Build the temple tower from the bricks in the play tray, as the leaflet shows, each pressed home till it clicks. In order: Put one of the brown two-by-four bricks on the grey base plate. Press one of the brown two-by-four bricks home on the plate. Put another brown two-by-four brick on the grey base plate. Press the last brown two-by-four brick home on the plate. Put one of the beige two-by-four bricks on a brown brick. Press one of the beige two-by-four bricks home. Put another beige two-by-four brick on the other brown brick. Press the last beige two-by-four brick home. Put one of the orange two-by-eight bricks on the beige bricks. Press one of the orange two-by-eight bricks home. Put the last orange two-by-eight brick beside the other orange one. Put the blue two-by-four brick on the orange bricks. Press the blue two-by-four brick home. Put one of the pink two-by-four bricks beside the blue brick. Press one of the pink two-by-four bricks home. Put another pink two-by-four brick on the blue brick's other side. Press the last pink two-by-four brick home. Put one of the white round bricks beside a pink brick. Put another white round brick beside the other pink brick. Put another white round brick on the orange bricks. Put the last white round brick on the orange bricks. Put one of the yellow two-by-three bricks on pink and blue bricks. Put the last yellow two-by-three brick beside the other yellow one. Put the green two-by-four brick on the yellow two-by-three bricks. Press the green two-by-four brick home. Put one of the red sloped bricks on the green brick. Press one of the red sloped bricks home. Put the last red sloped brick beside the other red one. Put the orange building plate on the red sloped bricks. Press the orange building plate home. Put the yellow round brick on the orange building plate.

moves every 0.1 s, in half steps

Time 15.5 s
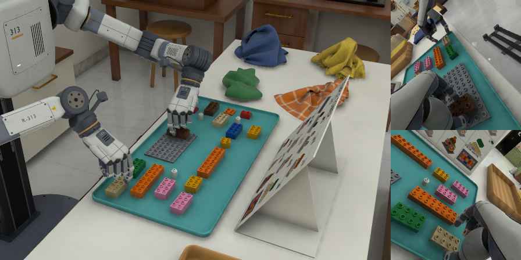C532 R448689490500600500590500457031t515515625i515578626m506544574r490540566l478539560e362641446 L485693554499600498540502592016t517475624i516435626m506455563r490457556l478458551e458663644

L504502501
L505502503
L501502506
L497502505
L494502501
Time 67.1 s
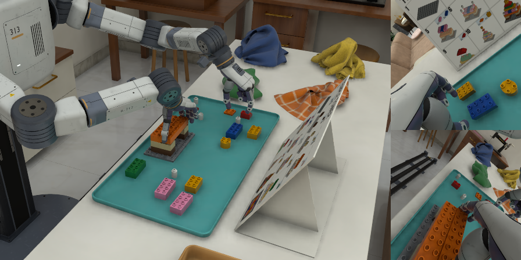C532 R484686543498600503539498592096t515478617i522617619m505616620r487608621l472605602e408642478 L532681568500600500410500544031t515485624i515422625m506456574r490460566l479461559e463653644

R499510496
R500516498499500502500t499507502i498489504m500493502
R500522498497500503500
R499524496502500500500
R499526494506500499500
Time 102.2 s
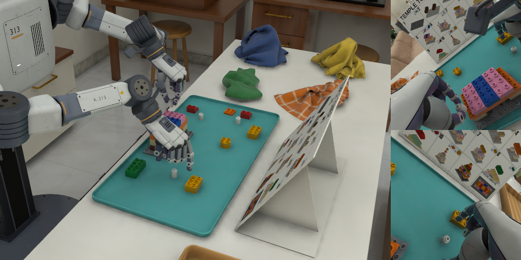C532 R484689506499600500590500457052t515501624i515592626m506543574r490540566l479539560e397632464 L480672561500600499409500541005t515468624i516442626m507455563r490457556l478459551e459658648

hold
hold
hold
L498500500
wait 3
Rt500514501i500489500 L499500504502498500500
L496504507502494500500
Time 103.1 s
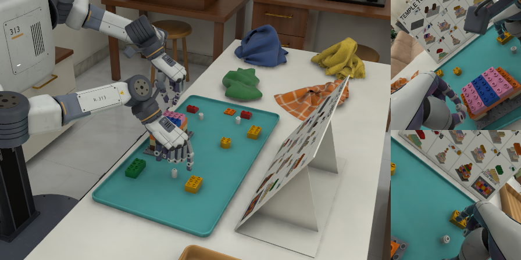C532 R484689506499600500590501457052t515501624i515592626m506543574r490540566l479539560e397632464 L480672562500600500409500541005t515468624i516442626m507455563r490457556l478459551e459658648

Rt500512500i500490499 L497512505
Rt500508500i500489500 L498522500
Rt500508500i500488500 L500524500
Rt500508500i500495500 L500524500
Rt500503500i500496500 L500518498
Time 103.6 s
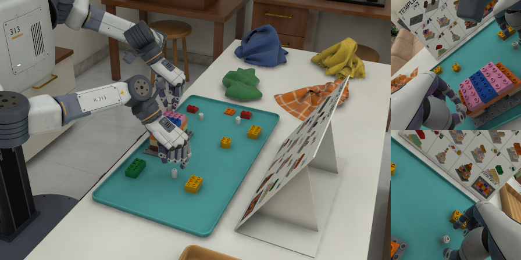C532 R484689506499600500590501457022t515520625i515572626m506543574r490540566l479539560e397632464 L480677562500600500408500538005t515468624i516442626m507455563r490457556l478459551e458661649

Ri500499500 L497510495
Rt500503499i500494499m500500499r500500499l500500499 L497508495
Rt500501500i500499500m500501500r499500500l500499500 L500508498
Rt500506499i500495499m500500499r500500499l500500499 L502506500
Rt500501500i500501500m500500501r500500501l500500501 L504502499
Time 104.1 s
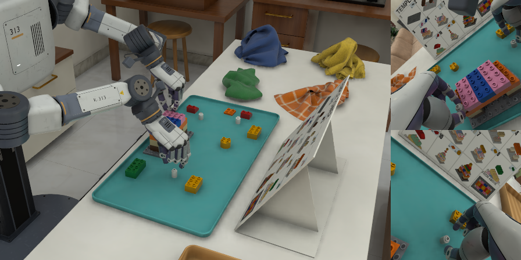C532 R484689506499600500590500457019t515523624i516569625m506544574r490540566l479539560e397632464 L479679562500600500408500538005t515468624i516442626m507455563r490457556l478459551e458662649

Rl501500500 L498500500
L492500502
Ri499501500
hold
L504500499
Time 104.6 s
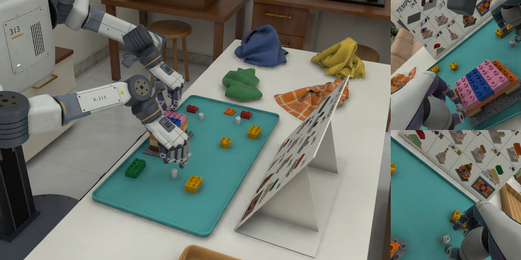C532 R484689506499600500590500457017t515524624i515570625m506543575r490540566l479539560e397632464 L479679562500600500408500538005t515468624i516442626m507455563r490457556l478459551e457662649

Rt500499500 L508502498
L504504499
L498508500
L496510501
L498514500
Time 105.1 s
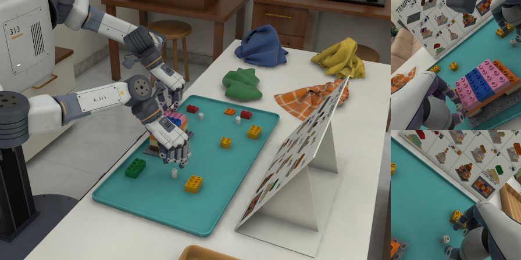C532 R484689506499600500590500457018t515523624i515570625m506543575r490540566l479539560e397632464 L479680562500600500408500538005t515468624i516442626m507455563r490457556l478459551e457662649

hold
L498508500500500502500t503489497i501511496
hold
hold
hold
R502520500t500505500i500496500e500500500 L500502500t502494498i501506498
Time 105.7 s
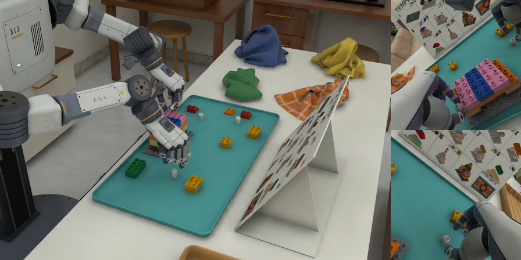C532 R484689506499600500590500457018t515523624i515570625m506543575r490540566l479539560e397632464 L479680562500600500408500538004t515468624i516442625m507455563r490457556l478459551e457662649

R502538500 L502498500t500501500i500501500
R502538500t500505500 L502494500t500502500i500498500
R500526500t500504500i500496500 L502490500t500504500i500496500
Rt500504500i500496500 L500480500t500509500i499488500m500500502r500501502l500501501
Ri500496500 L504472501t500509500m500502506r500503503l501503503
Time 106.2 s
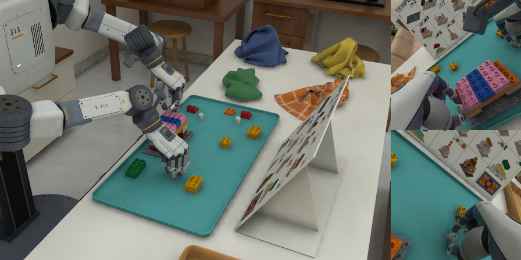C532 R484696506499600500590501456009t515530624i515564625m506543575r490540566l479539560e398635464 L479678562499600500408499538012t515473624i516437626m507455563r490458556l478459551e458662649

Rt500504500i501496500 L527470508t500504501i499493500m500501504r500502506l500502505
Rt500504500i501496500 L553476516m500501507r500501504l500501503
Rt499504500i500496500 L580488525500502500500t500498500m499500506r500500503l500500502
Rt500502499i500498499r500500499 L595500529500504500500r500500502l501500502e501480531
R500490500t501507497i501493497m500500498r500500498l500500498 L604508533r500500502e501480529
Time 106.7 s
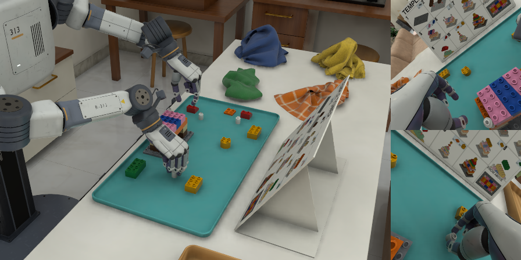C532 R484696506499600500590500457004t515533625i515561626m506543575r490540566l479539560e398634464 L494674566499600500408499539019t515476624i515429626m506457572r490460562l478461556e459657652

R500476502t501512496i502488496m500500497r500500497l500500497 L604514533500502498500m500500502r500500502
R498456509m500500497r500500497 L602520532500504498500r500500502l500500502
R496442519500498500500m500500497r500500497l501500497 L599524530r500500502
R493434539m500500497r500500497 L599530530r500500502
R488434556500496500500m500500497r500500497l501501498e520466516 L593536528498502499500l500500501
